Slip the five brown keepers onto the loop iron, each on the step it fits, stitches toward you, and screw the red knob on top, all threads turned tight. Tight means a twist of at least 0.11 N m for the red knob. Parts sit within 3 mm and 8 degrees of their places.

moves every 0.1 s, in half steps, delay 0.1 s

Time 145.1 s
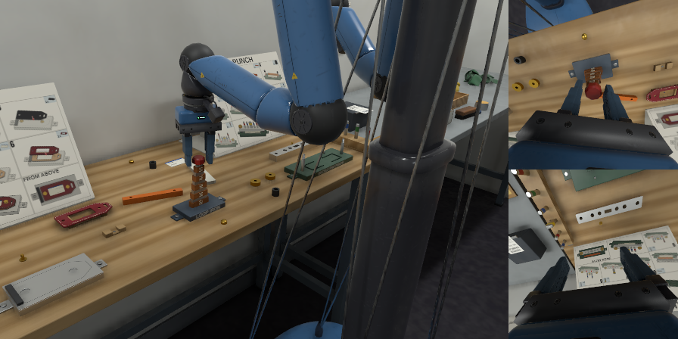C525 R550575592483597519425500433094e589558519 L473601481499600500411500454039e531553426

L500500500502386499500
L500500500502386499500
L500500500500388500500
L500498500500388500500
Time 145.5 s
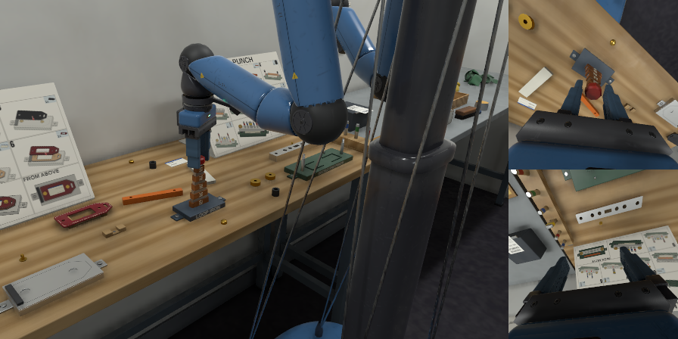C525 R550575592483597519425500433094e589558519 L473601481500600500478500402039e531553427

L500498500500386500500
L502500499500386500500
L500500500500388500500
L500500500500386500500
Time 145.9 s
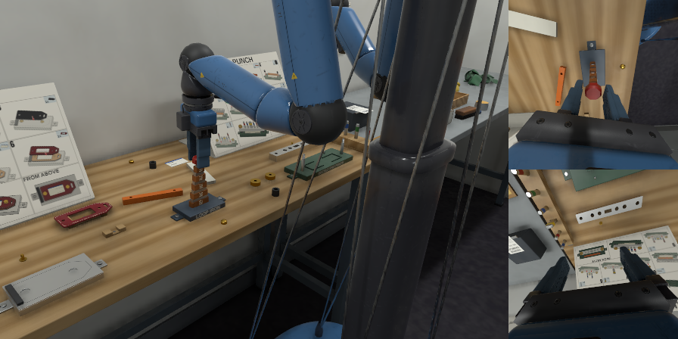C525 R550575592483597519425500433094e589558519 L473601481500600500568500427039e531553427

L500500500500390500485
L500500500500410500500
L500500500500440500500
L500500500500490500500
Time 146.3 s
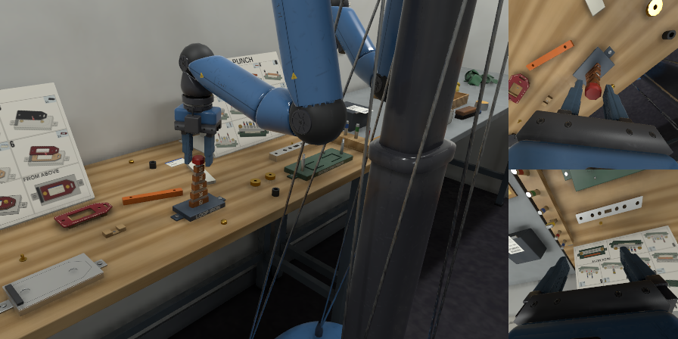C525 R550575592483597519425500433094e589558519 L473601481500600500599500487039e531553427

L500500500501540502500
L500500500500578500500
L500500500500602500500
L500500500500612500495
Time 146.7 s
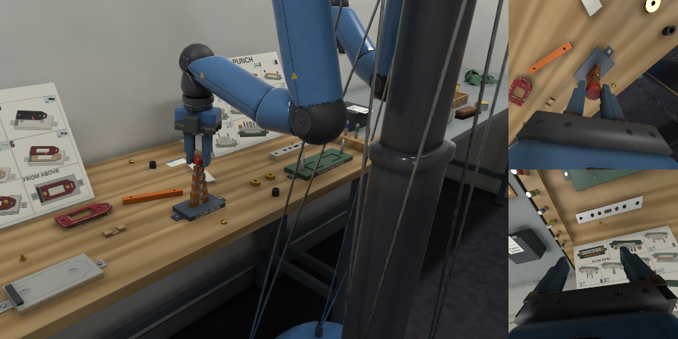C525 R550575592483597519425500433094e589558519 L473601481500600500590500457029e531553427

L500500500500614500500
L500500500500614500500
L500500500500612500500
L500500500500612500500
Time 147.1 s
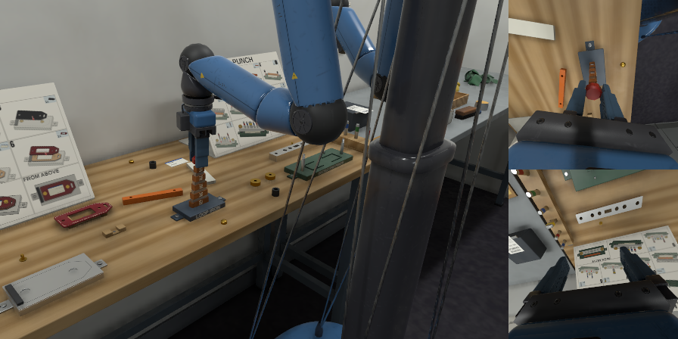C525 R550575592483597519425500433094e589558519 L473601481500600500525500403029e531553426

L500500500500614500500
L500500500500614500500
L500500500500614500500
L500500500500614500500
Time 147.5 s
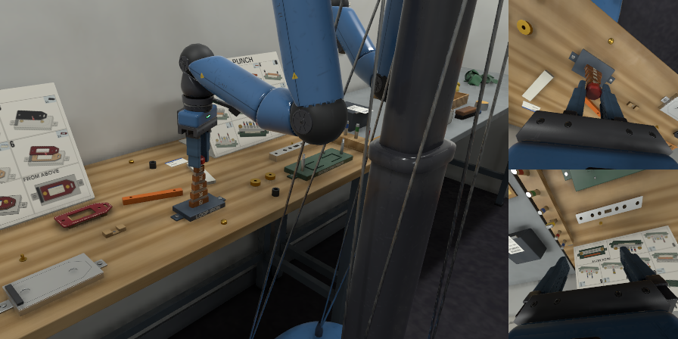C525 R550575592483597519425500433094e589558519 L473601481500600500452500412029e531553426

L500500500500614500500
L500500500500614500500
L500500500500614500500
L500500500500614500500
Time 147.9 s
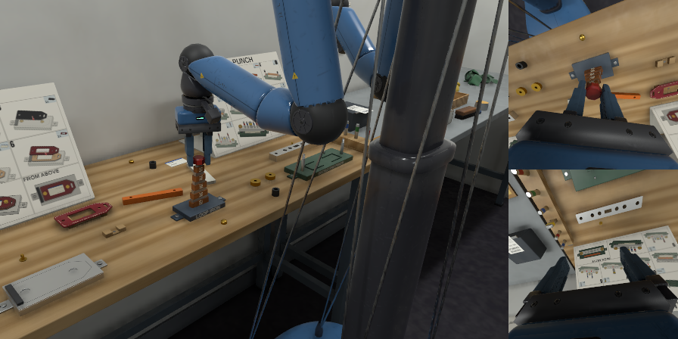C525 R550575592483597519425500433094e589558519 L473601481500600500402500480029e531553427

L500500500500612500500
L500500500500612500500
L500500500500614500500
L500500500500614500500
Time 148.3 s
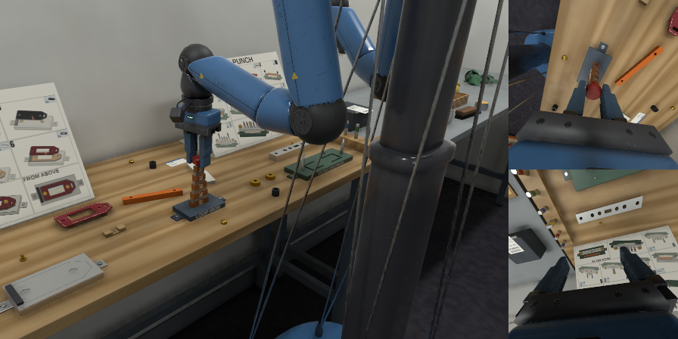C525 R550575592483597519425500433094e589558519 L473601481500600500421500562029e531553427

L500500500500614500500
L500500500500614500500
L502500499500610500510
L502500499500590500500
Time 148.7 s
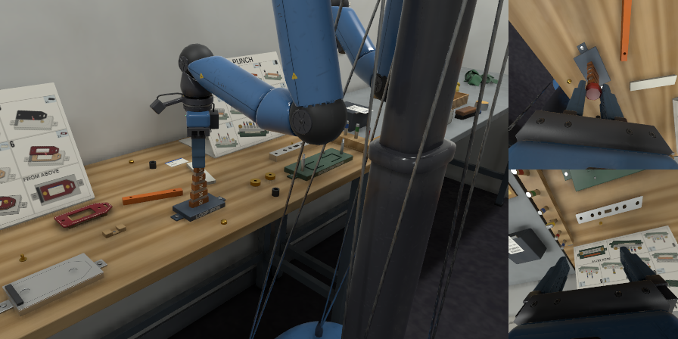C525 R550575592483597519425500433094e589558519 L473602481500600500507500600029e531553427

L502500499500564500500
L502500499500534500500
hold
hold
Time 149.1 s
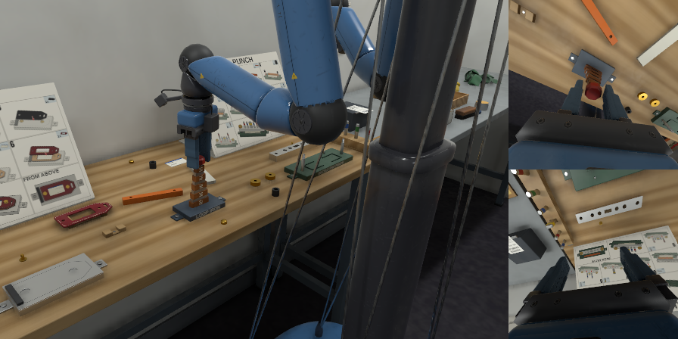C525 R550575592483597519425500433094e589558519 L473602481500600500545500589039e531553427

hold
L498500501500500500500
hold
hold
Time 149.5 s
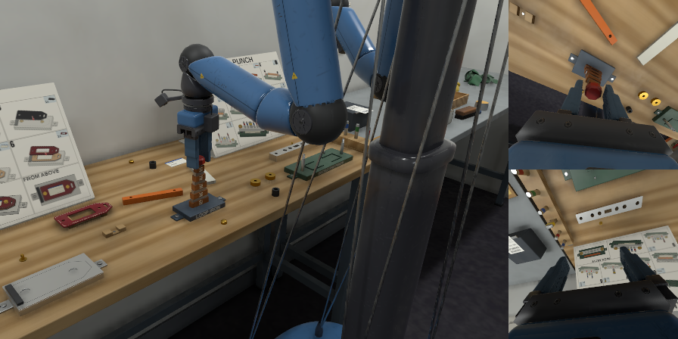C525 R550575592483597519425500433094e589558519 L473602481500600500546500589039e531553427

hold
L500498500500476500500
L500498500500450500500
L500498500500424500500
L500500500500402500500
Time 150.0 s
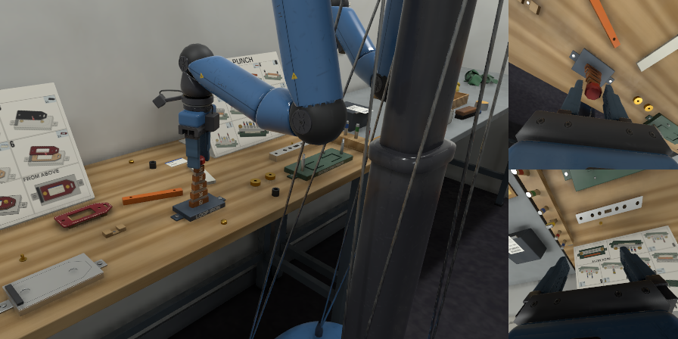C525 R550575592483597519425500433094e589558519 L473601481500600500528500596039e531553427

L500500500500392500500
L500500500500390500500
L500500500500392500500
L500500500500392500500
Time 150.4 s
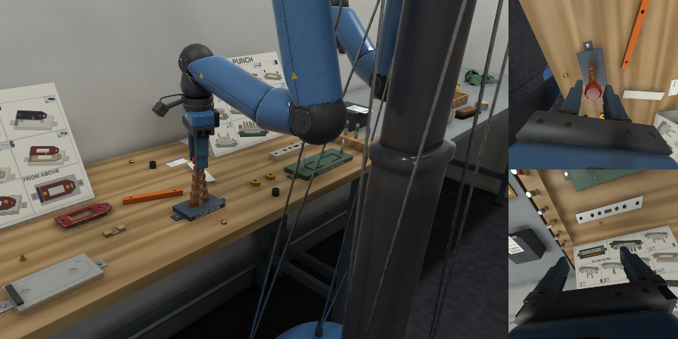C525 R550575592483597519425500433094e589558519 L473601481500600500452500588039e531553427

L500500500500390500500
L500500500500390500500
L500498500500392500500
L500498500500392500500
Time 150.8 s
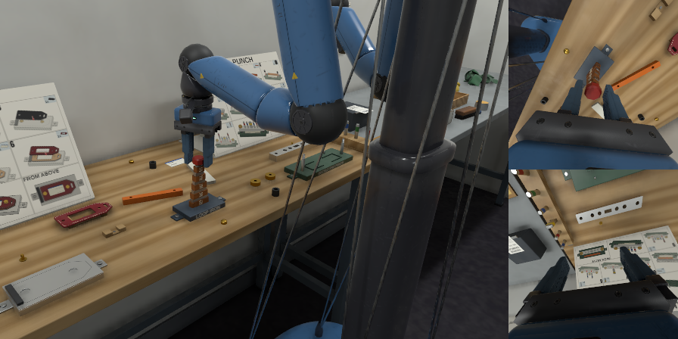C525 R550575592483597519425500433094e589558519 L473602481500600500401500513039e531553427

L500500500500390500500
L500500500500390500500
L500500500500390500500
L500500500500392500500
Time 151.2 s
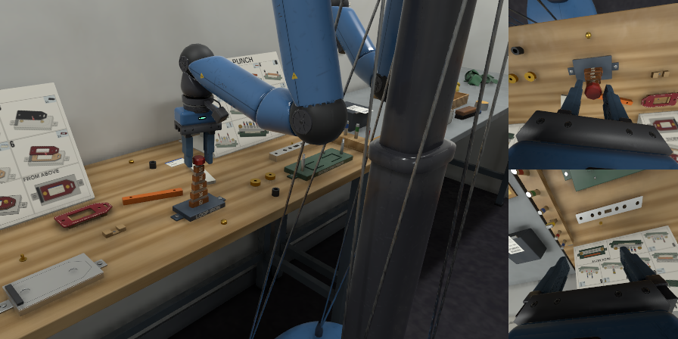C525 R550575592483597519425500433094e589558519 L473601481500600500418500443039e531553427

L500500500500392500500
L500500500502392499500
L500498500502390499500
L502498499500390500500
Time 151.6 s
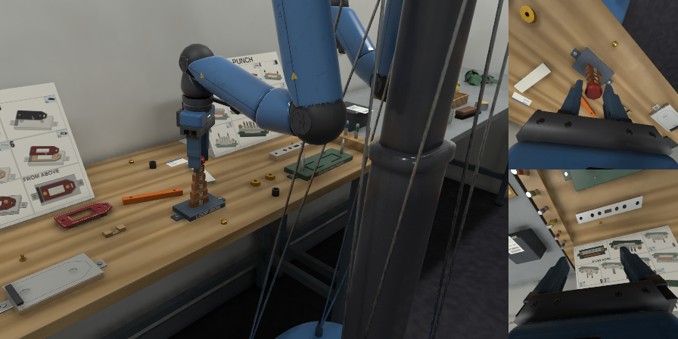C525 R550575592483597519425500433094e589558519 L473602481500600500486500401039e531553427

L500500500500390500500
L500500500500392500500
L500500500500392500500
L500500500500390500500
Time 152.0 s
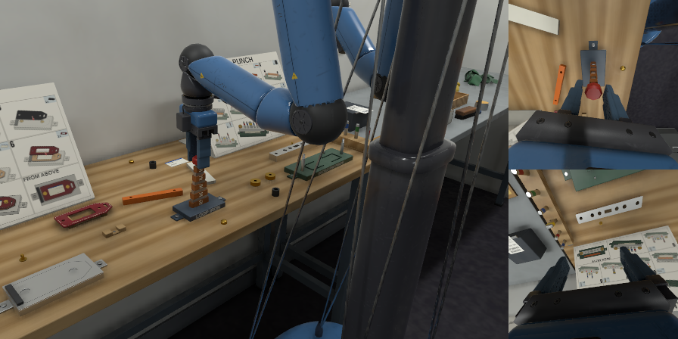C525 R550575592483597519425500433094e589558519 L473601481500600500572500430039e531553427

L500500500500390500500
L500500500500394500481
L500500500500414500500
L500498500500438500500
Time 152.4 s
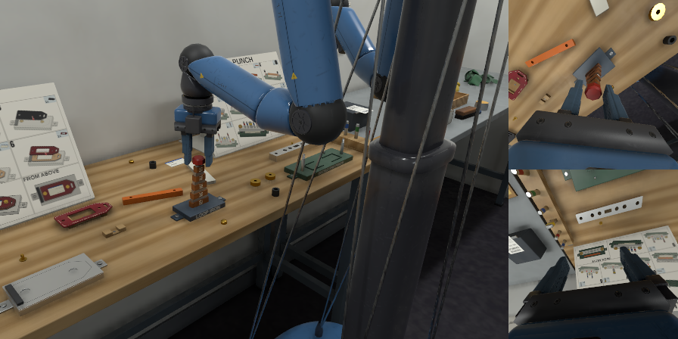C525 R550575592483597519425500433094e589558519 L473602481500600500600500503039e531553427

L500498500500468500500
hold
hold
L500498500501500502500
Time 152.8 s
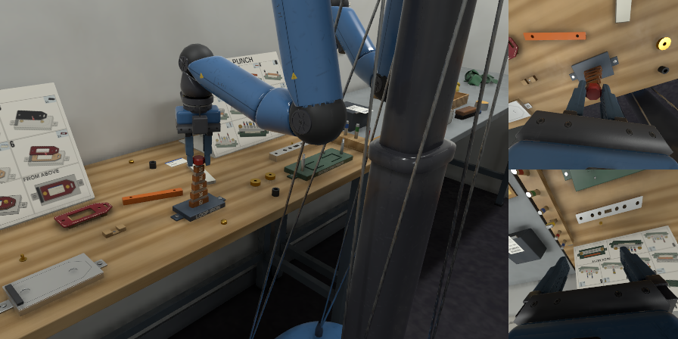C525 R550575592483597519425500433094e589558519 L473602481500600500597500524029e531553427

hold
L500498500500512500500
L500498500500534500500
L500498500500560500500
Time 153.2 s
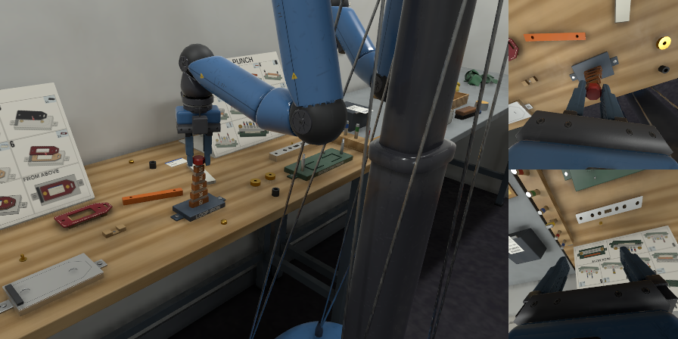C525 R550575592483597519425500433094e589558519 L473602481500600500598500520029e531553427

L500498500500586500500
L500498500500600500500
L500498500500604500500
L500500500500606500500
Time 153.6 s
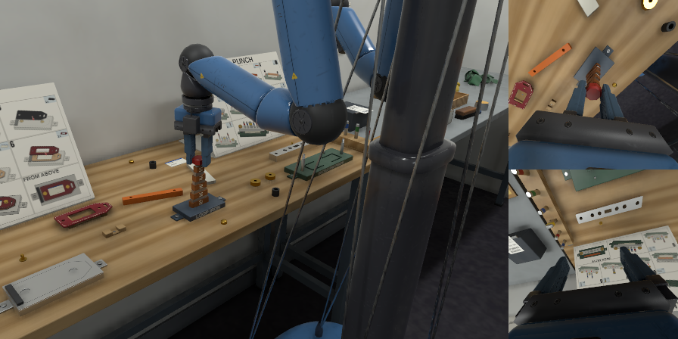C525 R550575592483597519425500433094e589558519 L473602481500600500588500453029e531553427

L500500500500606500500
L500500500500606500500
L500500500500606500500
L500500500500606500500
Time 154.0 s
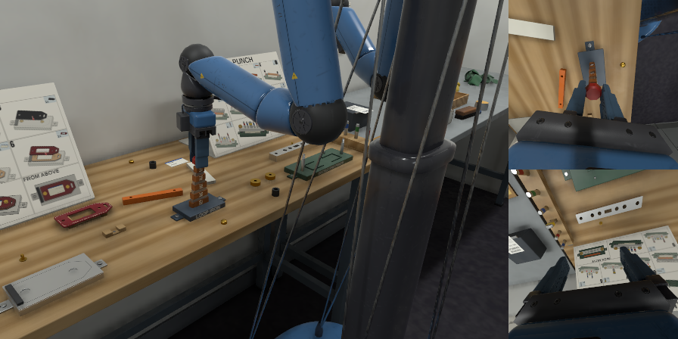C525 R550575592483597519425500433094e589558519 L473602481500600500536500407029e531553427

L500500500500606500500
L500500500500606500500
L498500501500606500500
L498500501500606500500
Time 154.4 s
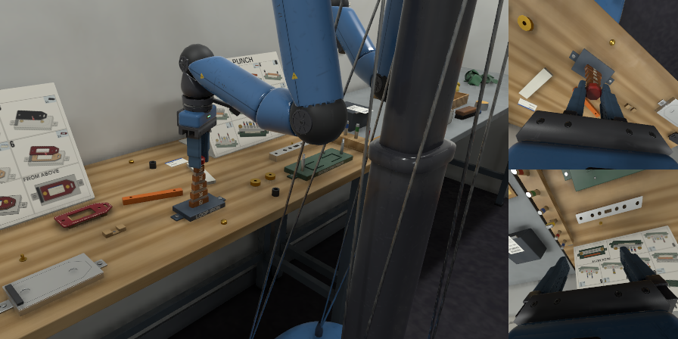C525 R550575592483597519425500433094e589558519 L473602481500600500457500410029e531553427

L498500501500606500500
L498500501500606500500
L500500500500606500500
L500500500500606500500
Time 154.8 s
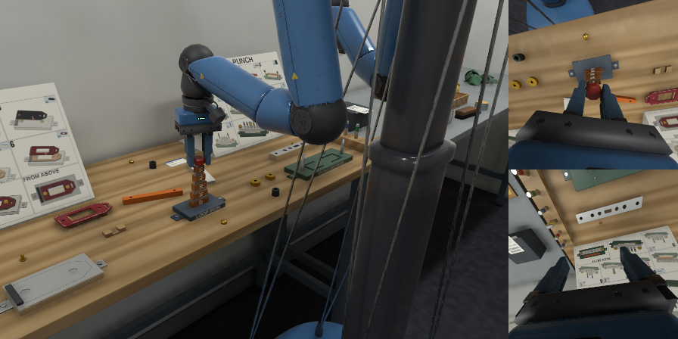C525 R550575592483597519425500433094e589558519 L473602481500600500405500469029e531553427

L500500500500606500500
L501500502500606500500
L501500502500606500500
L501500502500598500500
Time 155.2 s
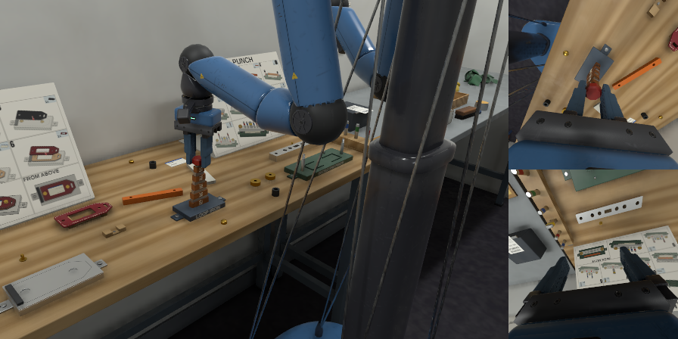C525 R550575592483597519425500433094e589558519 L473602481500600500412500547029e531553427

L500500500500586500500
L500500500500572500500
L500500500500558500500
L500500500500548500500
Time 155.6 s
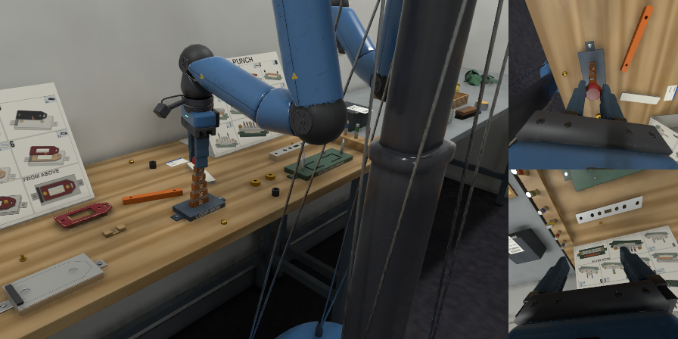C525 R550575592483597519425500433094e589558519 L473602481500600500459500591029e531553427

L500500500500542500500
L500500500500538500500
L501500502500532500500
L503500501500522500500
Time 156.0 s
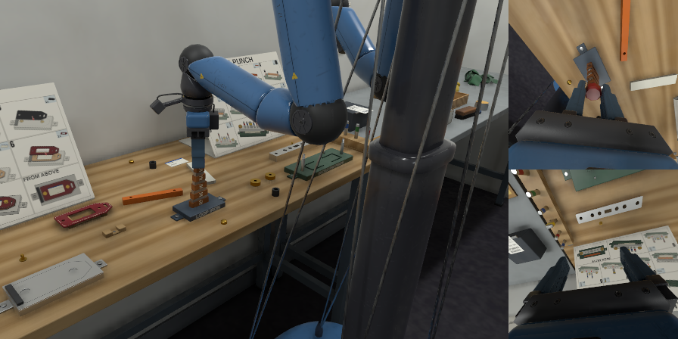C525 R550575592483597519425500433094e589558519 L473602481500600500493500600030e531553427

hold
L500500500500504500500
hold
hold
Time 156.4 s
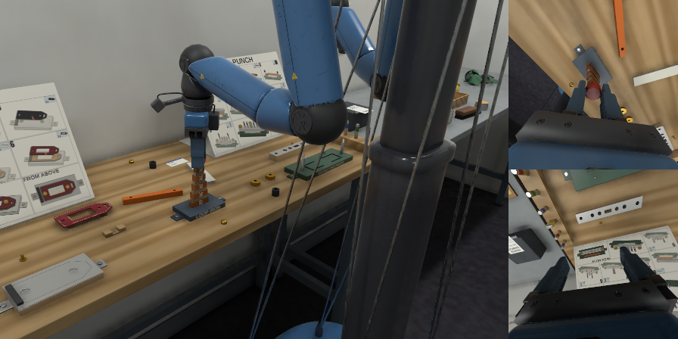C525 R550575592483597519425500433094e589558519 L473602481500600500500500600029e531553426

L500500500500500500513
hold
hold
hold
hold
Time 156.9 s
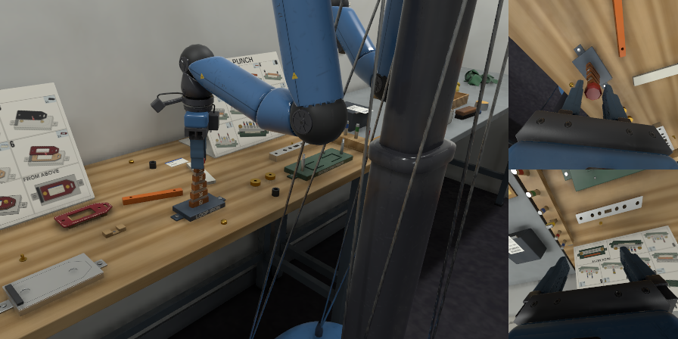C525 R550575592483597519425500433094e589558519 L473602481500600500500500600042e531553426

hold
L500496500
L500478500
L497460499500500500528
L481458499501500502500
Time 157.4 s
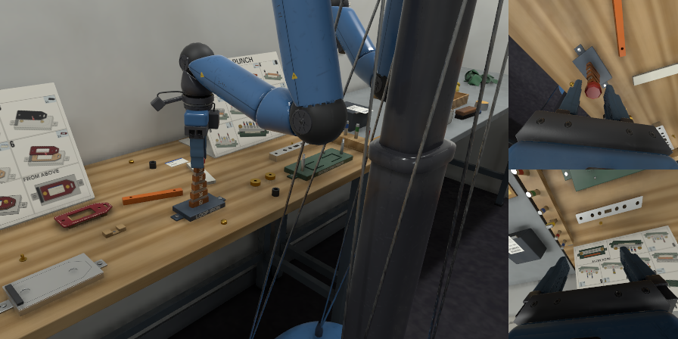C525 R550575592483597519425500433094e589558519 L473600481500600500500500600042e531553427

L463466500500500504500
L433478499500500509500
L403488499500500512500
L389496498499500510500
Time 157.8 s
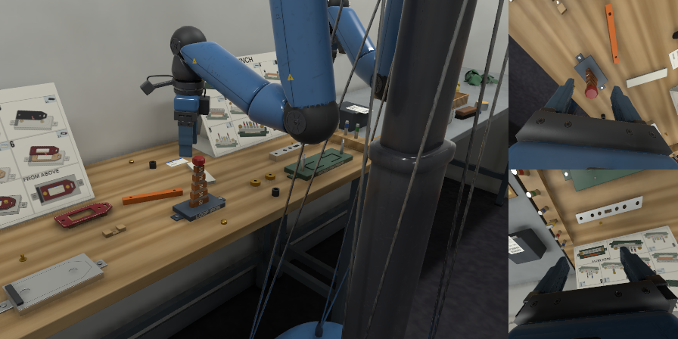C525 R550575592483597519425500433094e589558519 L464592480496600501500499600070e527555433

L386502497
L386504497
L386502497
L389502498500500500500
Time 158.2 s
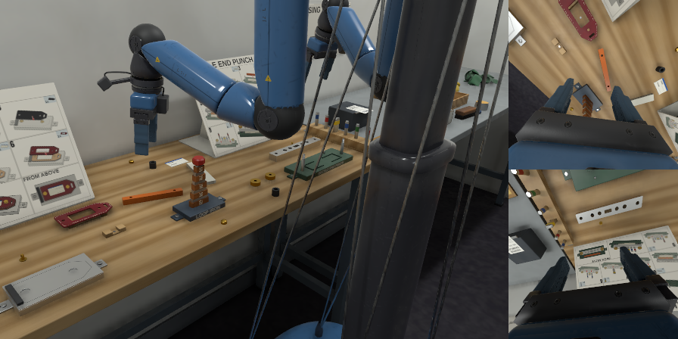C525 R550575592483597519425500433094e589558519 L440592480492600500500500600070e513558446

L392502499501500497500
L394500500499500494500
L402496497498500492500
L424494499501500493500
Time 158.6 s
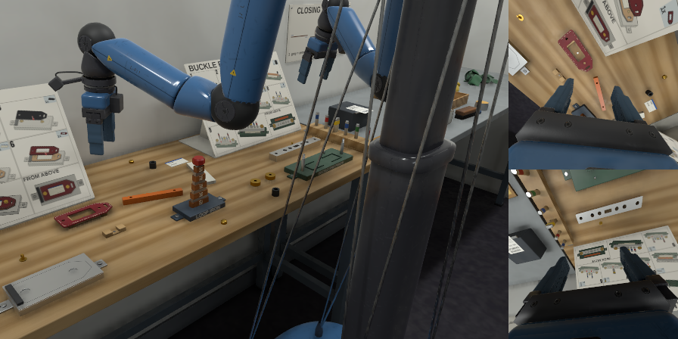C525 R550575592483597519425500433094e589558519 L416593479495600500500500600070e491556454

L452494500502500495500
L477496499
hold
hold
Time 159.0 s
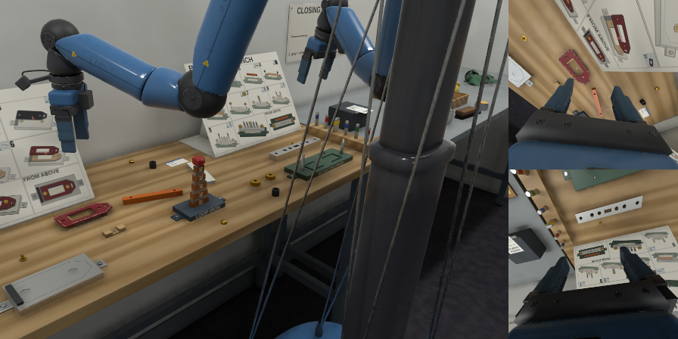C525 R549575592483597519425500433094e589558519 L403592479500600501500499600070e478553456

hold
hold
hold
L498502501
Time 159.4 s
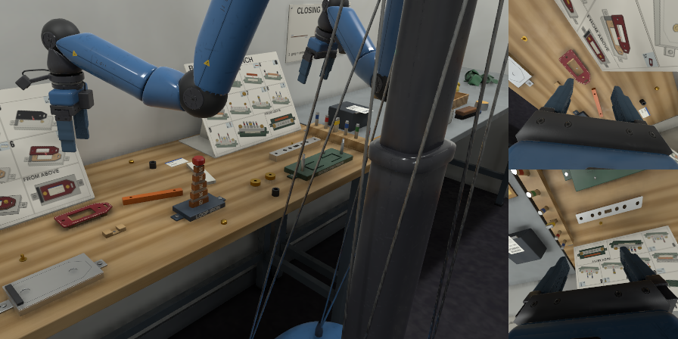C525 R550575592483597519425500433094e589558519 L404592479500600501500499600070e478553456

hold
hold
hold
hold
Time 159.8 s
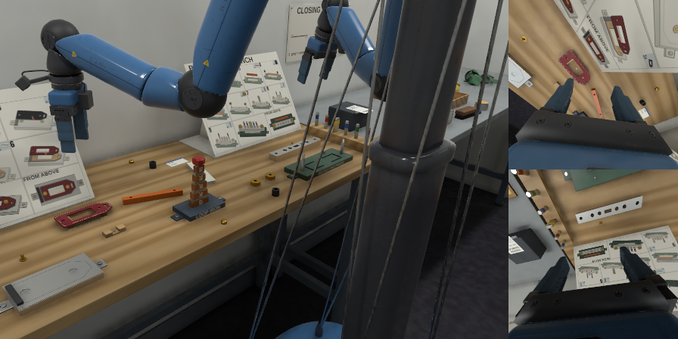C525 R550575592483597519425500433094e589558519 L403592479500600501500499600070e478553457

hold
hold
hold
hold
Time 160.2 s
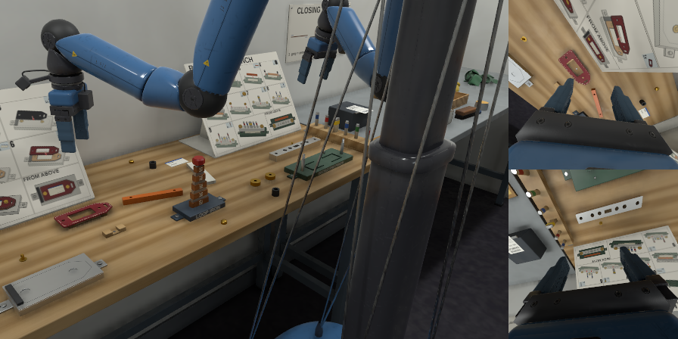C525 R550575592483597519425500433094e589558519 L403592479500600501500499600070e478553457

hold
hold
hold
hold
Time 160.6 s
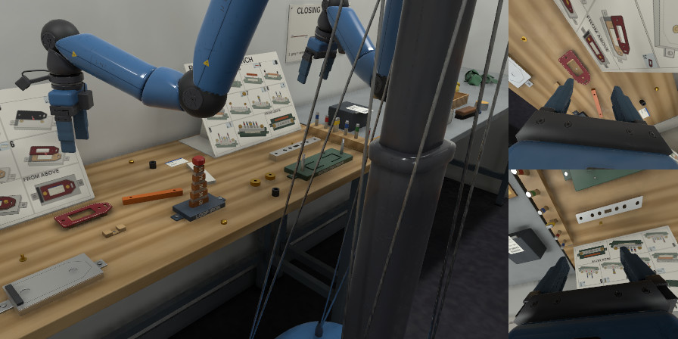C525 R550575592483597519425500433094e589558519 L403592479500600501500499600070e478553457

done
